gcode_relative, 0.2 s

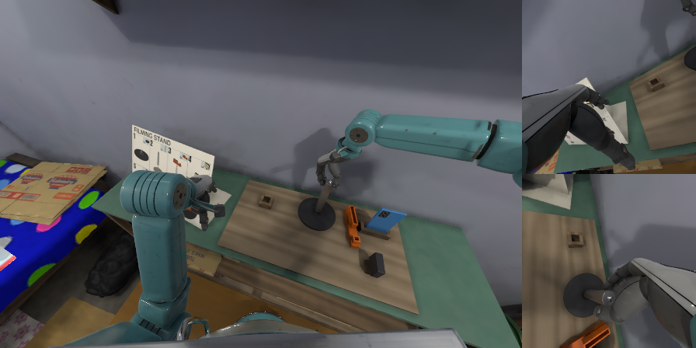R 491 -242 194, -39 -14 -91, 86 31 -41, 35, tips 15 22 125, 21 72 126, 4 72 125. L 392 130 236, 0 0 -100, -100 1 0, 96, tips 15 12 123, 21 -106 124, 4 -106 125. Base. Camera 124 -3 641, 69 -2 -73, -3 -100 0

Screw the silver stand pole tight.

T1 G91 G1 X-0.2 Y0.6 Z0.0 A-0.4 B0.2 C23.1 S35.7
